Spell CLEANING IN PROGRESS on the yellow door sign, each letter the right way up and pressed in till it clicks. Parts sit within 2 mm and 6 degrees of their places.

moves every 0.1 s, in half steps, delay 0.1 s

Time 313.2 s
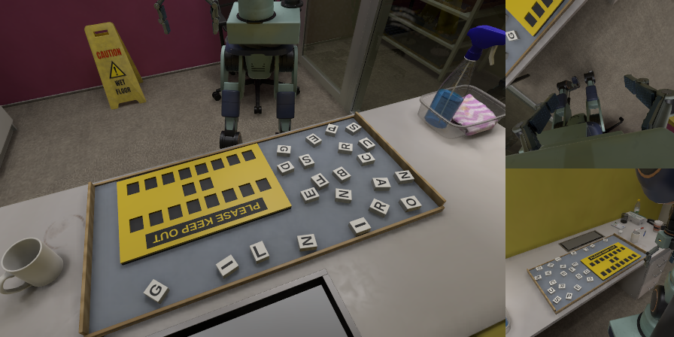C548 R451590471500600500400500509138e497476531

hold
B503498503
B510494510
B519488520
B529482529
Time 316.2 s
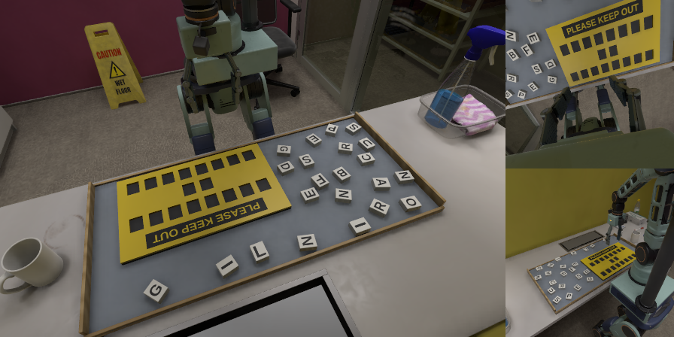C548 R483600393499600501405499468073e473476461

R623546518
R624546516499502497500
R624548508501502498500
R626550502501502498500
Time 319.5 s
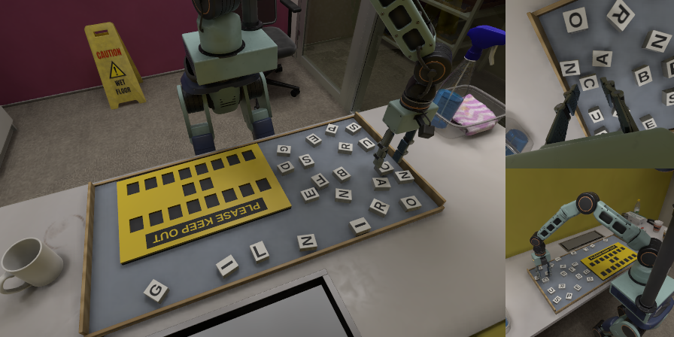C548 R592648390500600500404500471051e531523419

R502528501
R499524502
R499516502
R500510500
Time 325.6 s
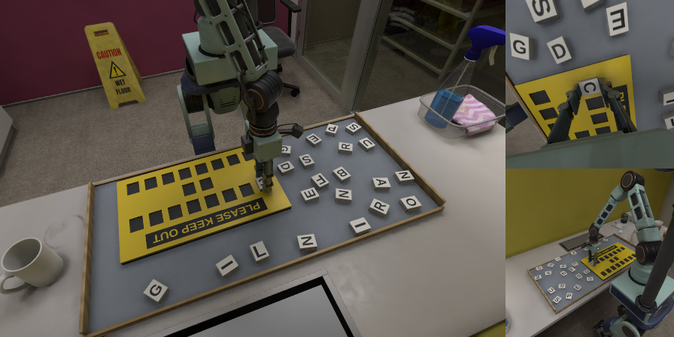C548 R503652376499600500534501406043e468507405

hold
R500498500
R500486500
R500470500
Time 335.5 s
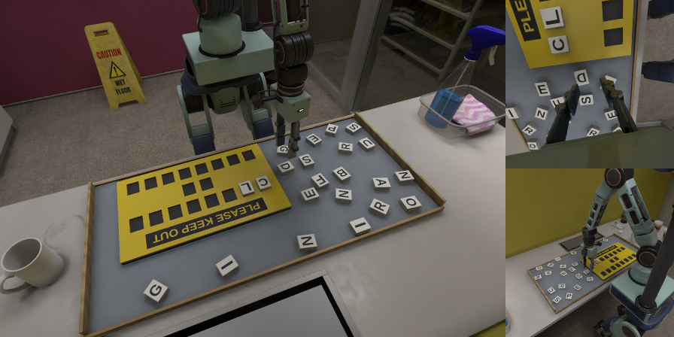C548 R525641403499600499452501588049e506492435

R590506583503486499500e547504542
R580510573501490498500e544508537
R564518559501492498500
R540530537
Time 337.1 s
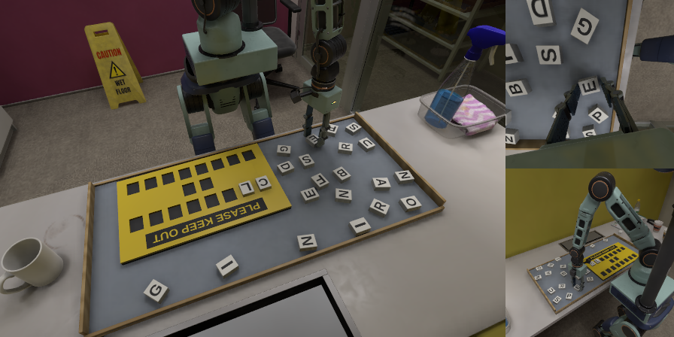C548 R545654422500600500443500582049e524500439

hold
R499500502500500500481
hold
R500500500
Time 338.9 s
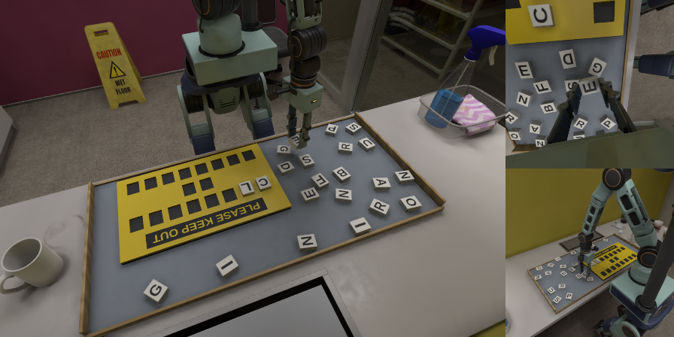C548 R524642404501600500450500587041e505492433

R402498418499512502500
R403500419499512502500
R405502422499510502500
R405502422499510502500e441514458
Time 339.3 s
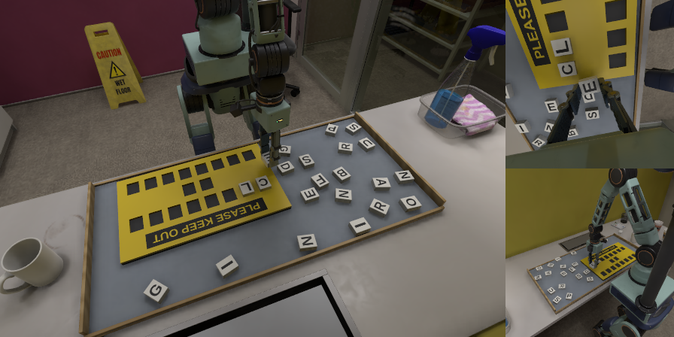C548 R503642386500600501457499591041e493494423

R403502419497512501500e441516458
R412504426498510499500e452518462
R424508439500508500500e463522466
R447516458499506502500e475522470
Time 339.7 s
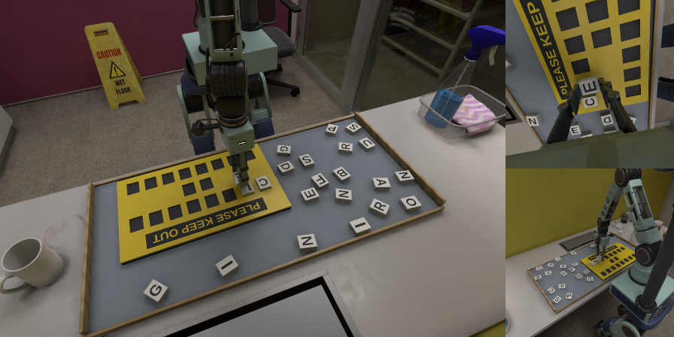C548 R485643372500600501464500593041e484497416

R469524474497504501500e485520476
R488526487
R497522497
R502512501
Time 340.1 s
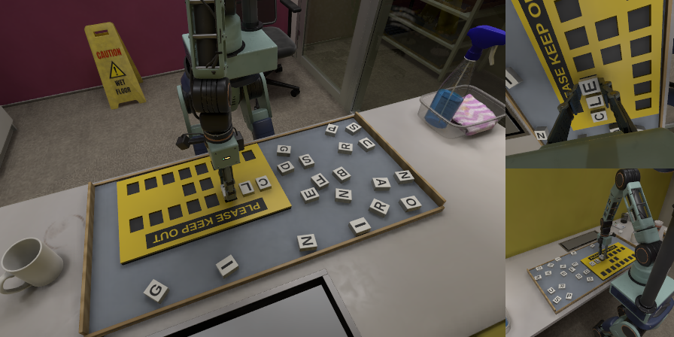C548 R479648367500600500466500594041e479501410

hold
hold
hold
R500504500
R502508501
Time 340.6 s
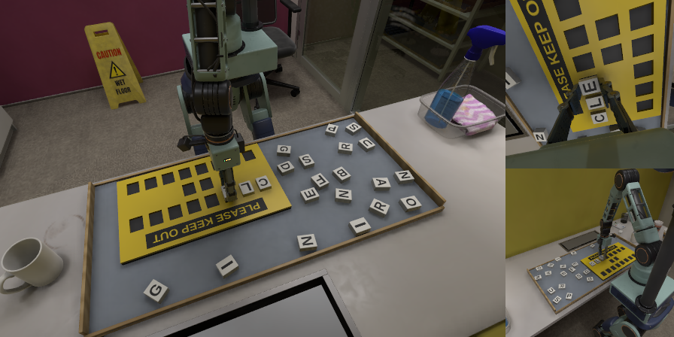C548 R479649367500600500466500594041e480502409

R502514501
R500518500
R500526500
R500530500
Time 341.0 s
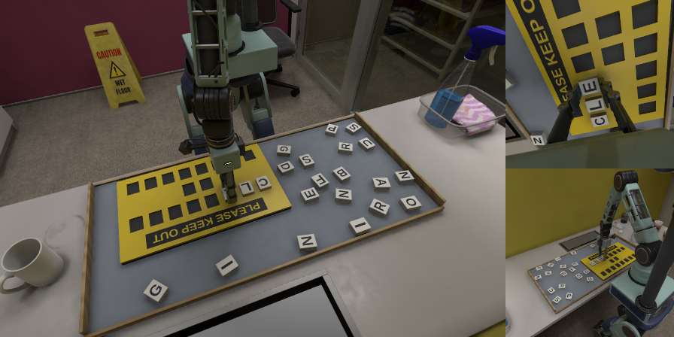C548 R480652367500600500466500594041e480504407

R500534500
hold
R502518501
R502502501
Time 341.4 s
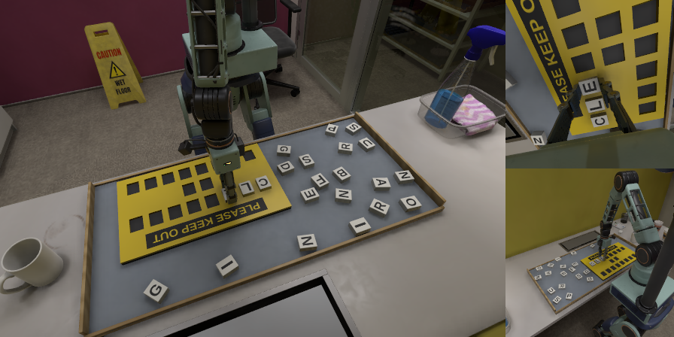C548 R479652367500600500466500594041e480505407

R502498501
hold
hold
R500498500500500500510
R500498500500500500508
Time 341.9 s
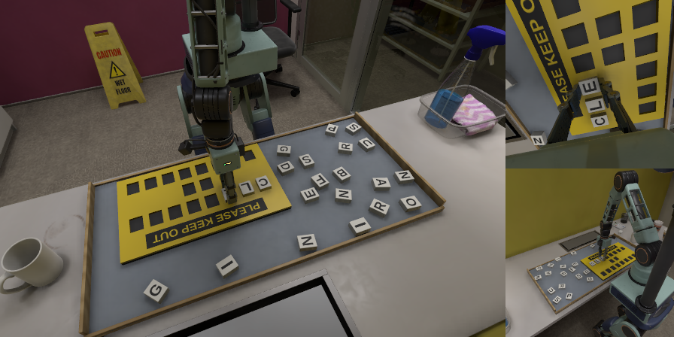C548 R479652367500600500466500594041e479504408

hold
hold
R500490500
R500476500
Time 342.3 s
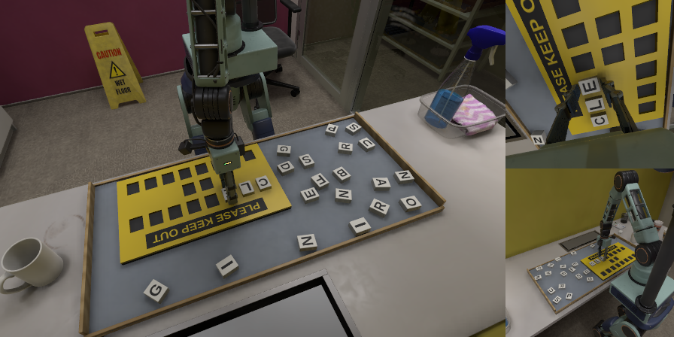C548 R480651367500600500466500594049e480504408

R511466500499496502500
R529464502500490500500
R558470504500482500500
R587478505502472501500
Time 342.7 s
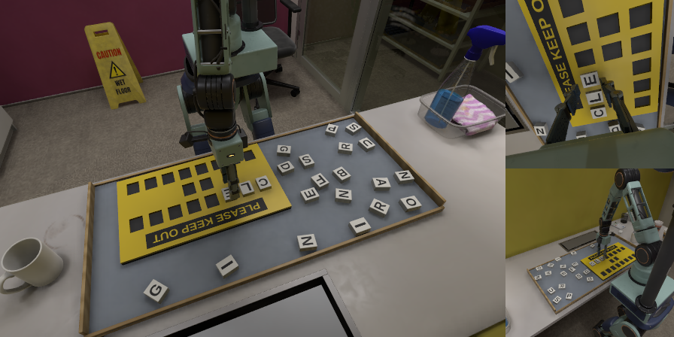C548 R483645367500600500463500593049e481500412

R610488507502464501500
R626494509500460500500
R635496509500456500500
R636498510500456500500
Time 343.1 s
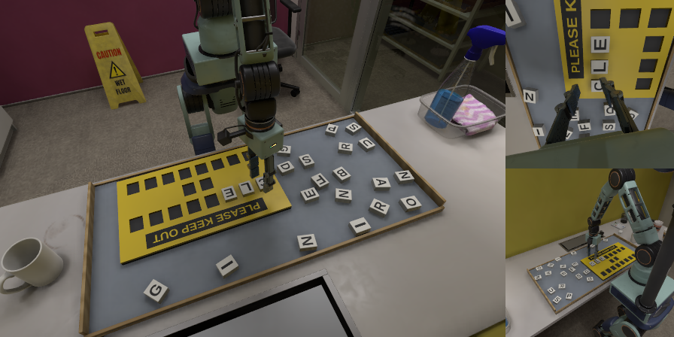C548 R505641369500600500440500580049e492499416

R633500509500458500500e550518503
R633500509501456498500
R633500509501456498500
R636500510499456497500
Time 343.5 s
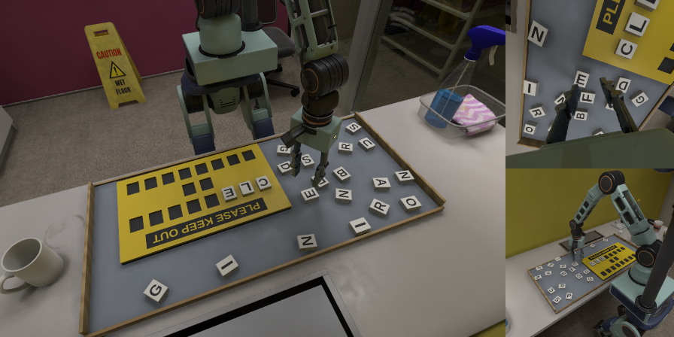C548 R535641371499600500417499556049e505503417

R635502509499456497500
R635504509501456498500
R626506509500460500500
R614510508498464499500
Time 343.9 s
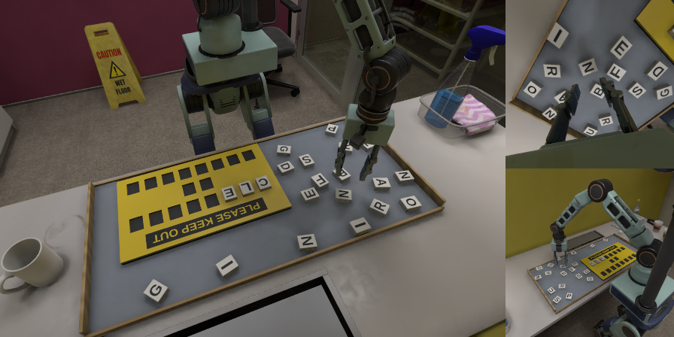C548 R568641374499600501402499521049e521515417

R587518505499472497500
R558530504501482498500
R530534500499490497500
R510526501
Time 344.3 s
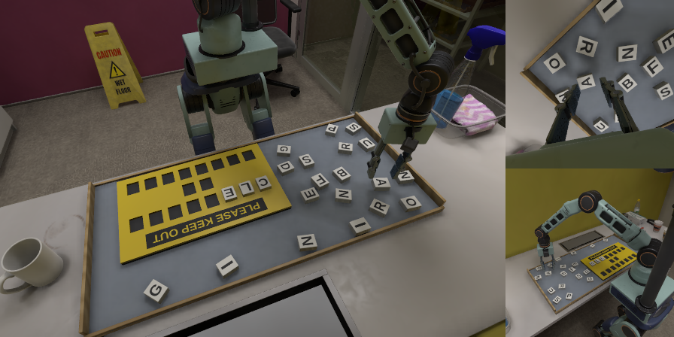C548 R584645375499600500400499504049e528523416

R500512500
hold
R498502499
hold
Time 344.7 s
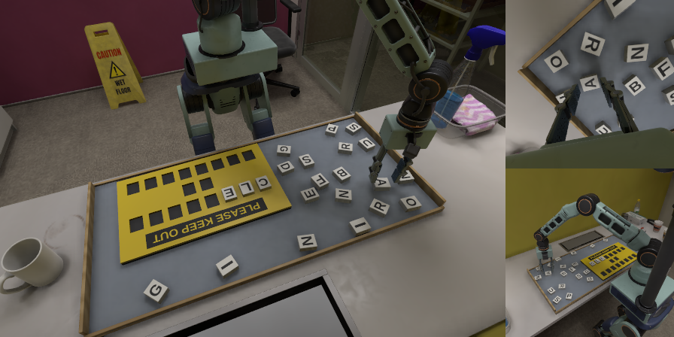C548 R586649376500600500400500502049e529526416

hold
R498514499
R498526499
R500524500
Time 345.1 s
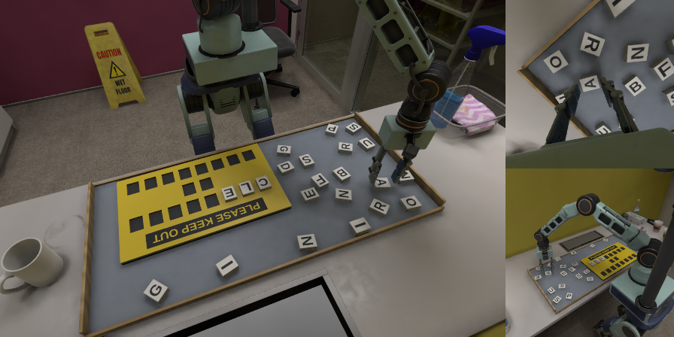C548 R586650376500600500400500502049e529526415

R502512501
R500504500
hold
R500502500500500500481
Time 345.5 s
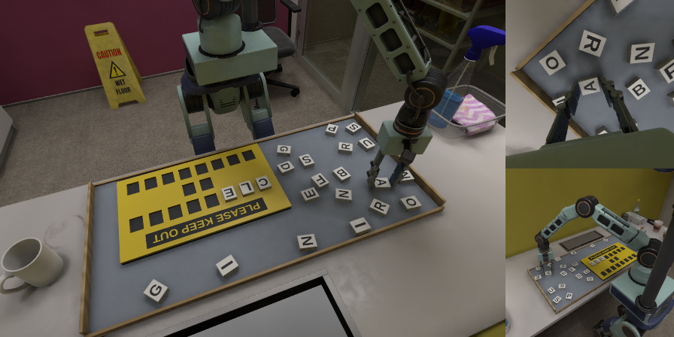C548 R586653375500600500400500502049e530528415

hold
R500500500
hold
hold
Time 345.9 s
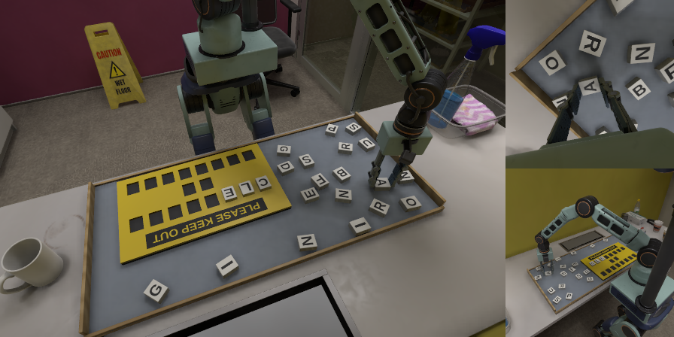C548 R586654375500600499400500502041e530528415

hold
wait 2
R500478500
R496458499
R480454497500506500500
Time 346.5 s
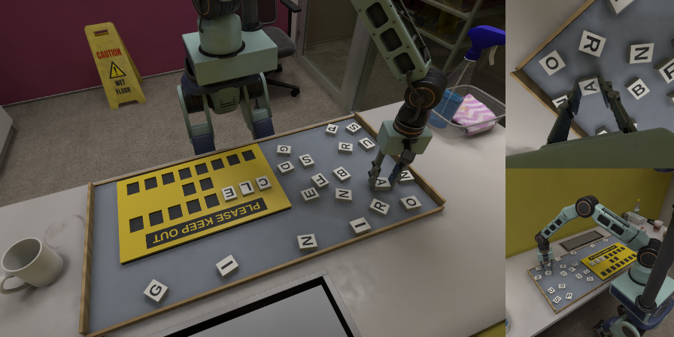C548 R586652375500600500400500502041e529527415

R459464496502512501500
R430474494502520501500
R405482492500528500500
R383490488500534500500
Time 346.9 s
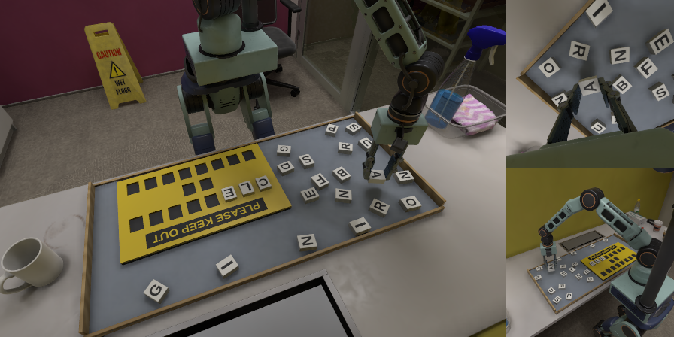C548 R577644374500600500401500511041e523518416

R371494486502538501500e439456493
R369496487502538501500e437462492
R371498488501538503500e442466496
R369498487501538503500
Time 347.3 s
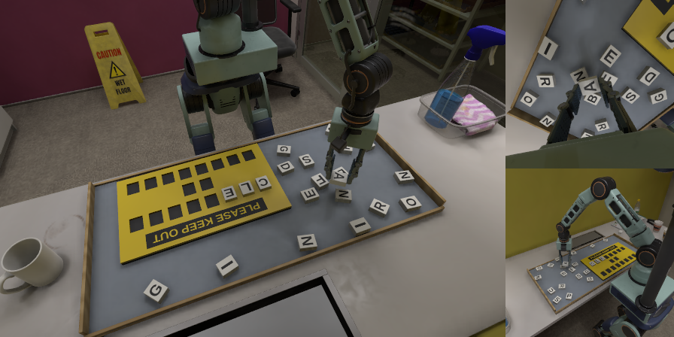C548 R550642371501600500407501538041e510507416

R369500486499538502500
R367500487500538500500
R369500487502538501500
R367500487501540503500
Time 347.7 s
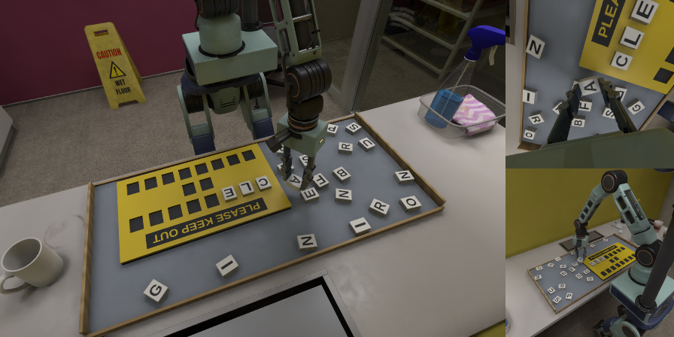C548 R517642368501600500425501566041e494501414

R371500486499538502500
R371500486499538502500
R371502488500538500500
R381506488500534500500
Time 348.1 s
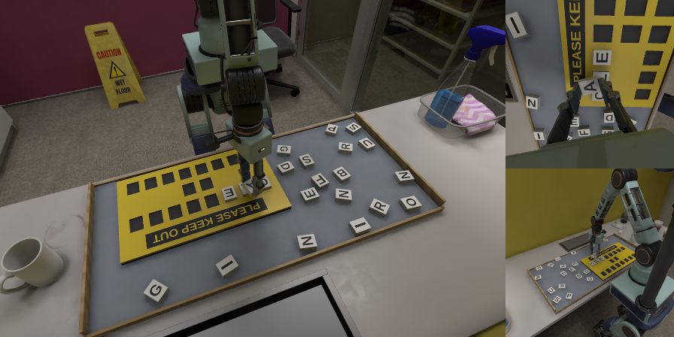C548 R492642365500600500444500583041e484499413

R401508491500528500500
R430516494501520503500
R457524495501512503500
R482526496499506502500
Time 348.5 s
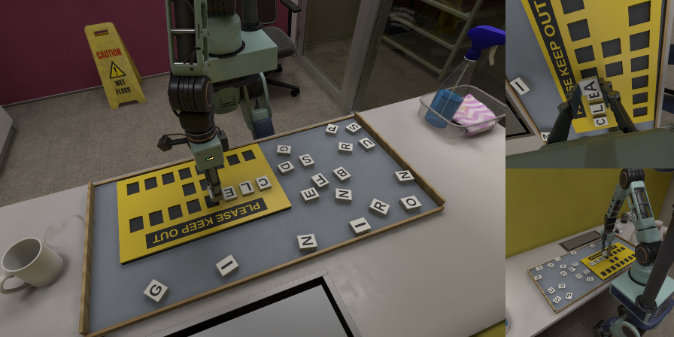C548 R469645363500600500465500594041e473502409

R496522499
R501512503
hold
hold
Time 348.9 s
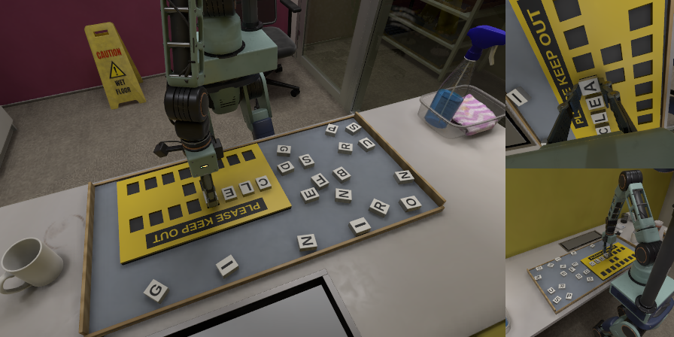C548 R468649362500600500466500594041e473504407

hold
R501504498
R500510500
R502514501
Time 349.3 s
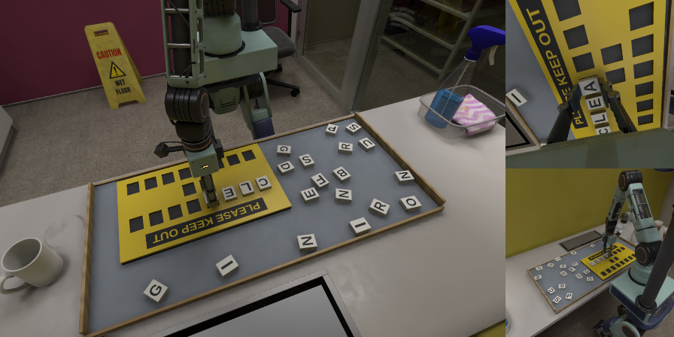C548 R468649362500600500466500594041e473504407

R502518501
R500524500
R500530500
R502534501
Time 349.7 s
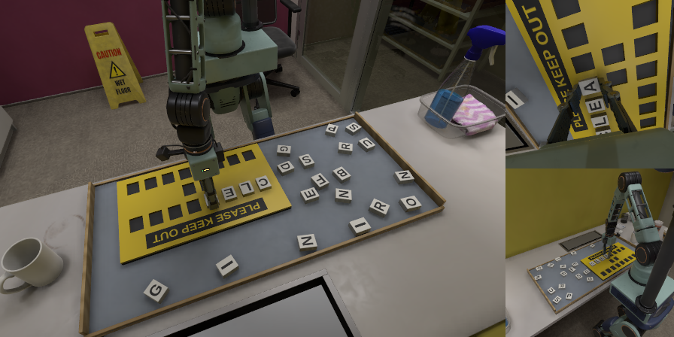C548 R468652362500600500466500594041e473506405

hold
R502518501
R502502501
R502498501
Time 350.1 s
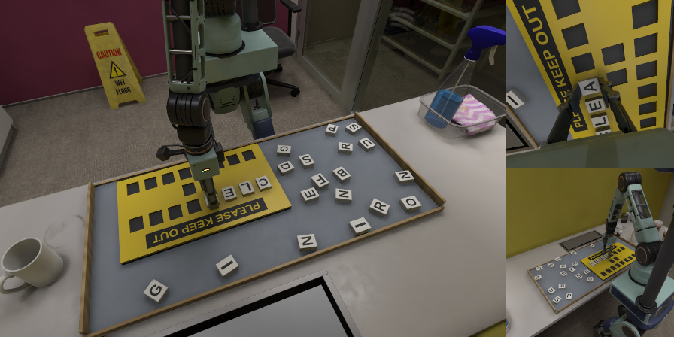C548 R468652362500600500466500594041e473506406

hold
hold
R500500500
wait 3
R500500500500500500510
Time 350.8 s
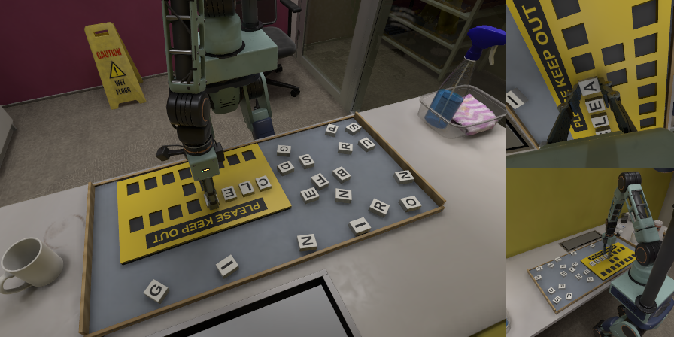C548 R468652362500600500466500594041e473506406

R500500500500500500508
hold
R500500500
R500494500
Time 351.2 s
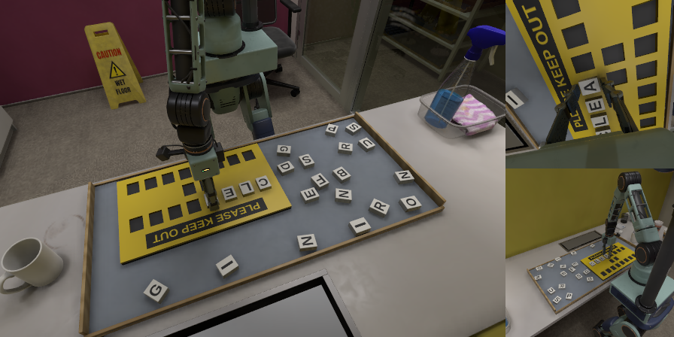C548 R468652362500600500466500594049e473506406

R500478500
R505464498500496500500
R520460490500486500500
R542466479500474500500
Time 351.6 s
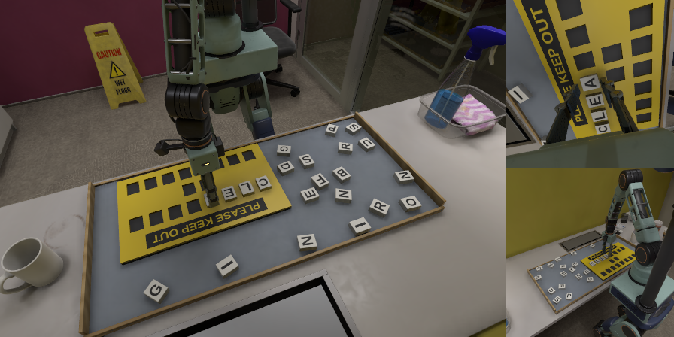C548 R470645362500600500462500592049e475502409

R565478466502460501500
R584488455502448501500
R597494447500438500500
R604496446500434500500
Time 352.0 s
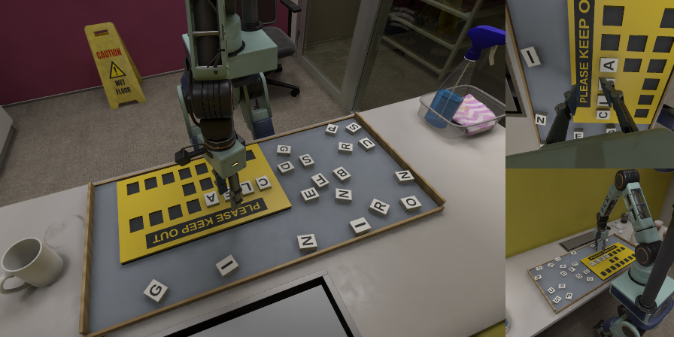C548 R487641352499600500430499572049e481504408

R607498444500432500500
R607500444499432497500
R609502443499432497500
R602506445500436500500
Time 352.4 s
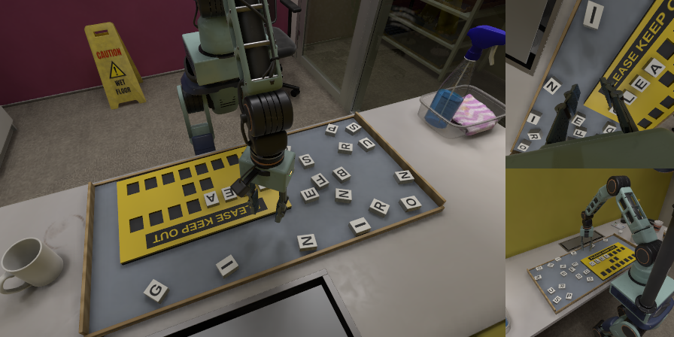C548 R508641342500600500406499533049e486510403

R589510453500442500500
R573516462499454497500
R550528473499468497500
R529534485498482499500
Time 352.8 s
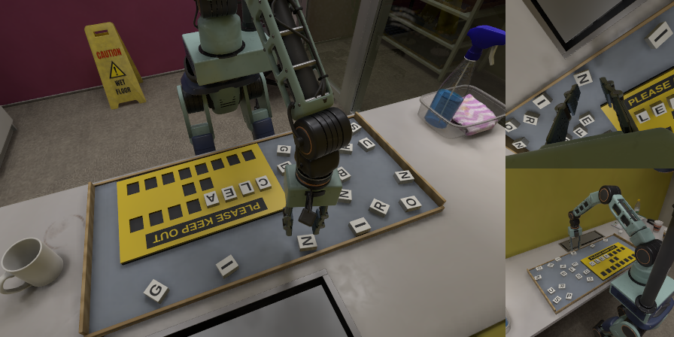C548 R527645332499600501400499491049e494525395

R510526495
R501514498
R498506499
hold
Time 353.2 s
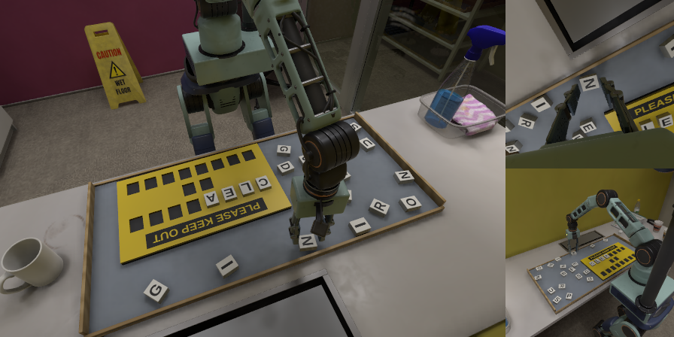C548 R529649331499600500401499489049e496528394

hold
R500514500
R500528500
R500526500
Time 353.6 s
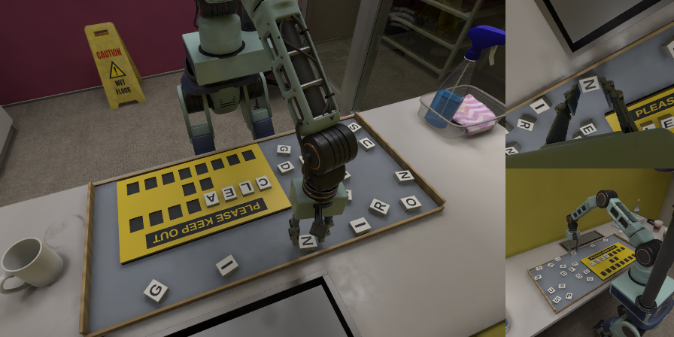C548 R529652331499600500401499489049e496530394

R500512500
hold
R500502500
R500502500500500500481
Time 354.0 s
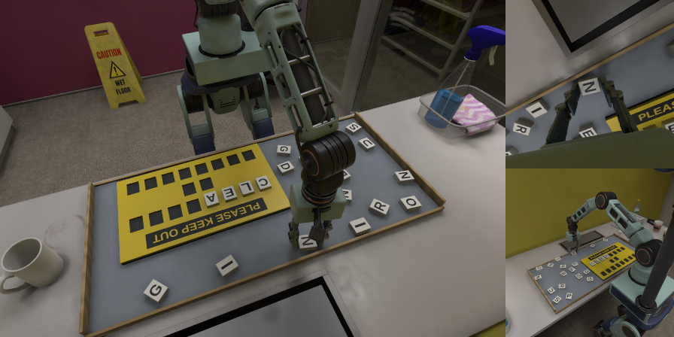C548 R529654331499600500401499489049e496531393

hold
hold
hold
hold
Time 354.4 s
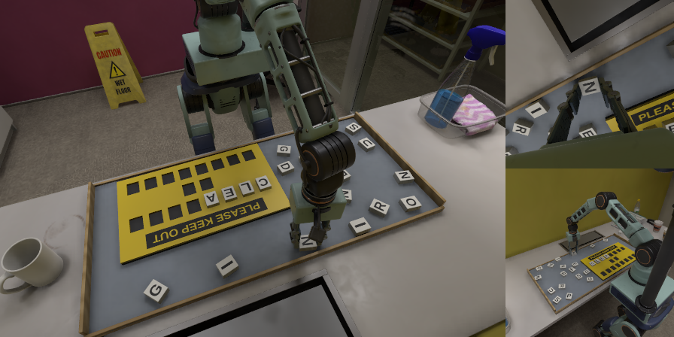C548 R529654331499600500401499489041e496531393

hold
R500478500
R497458501
R485452507500508500500
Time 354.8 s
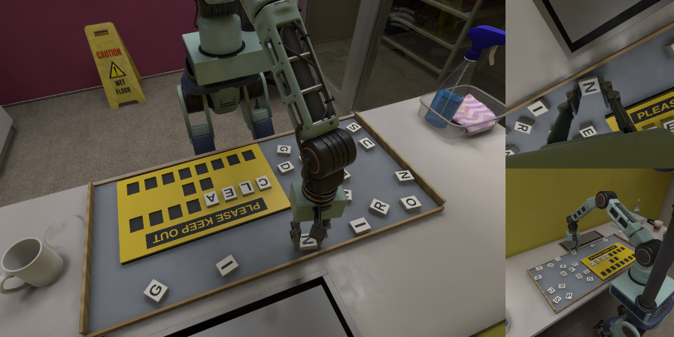C548 R528649331499600500401499489041e495528394

R467462514500518500500
R441474522501530498500
R420482529501542498500
R405490534502550501500e457456521
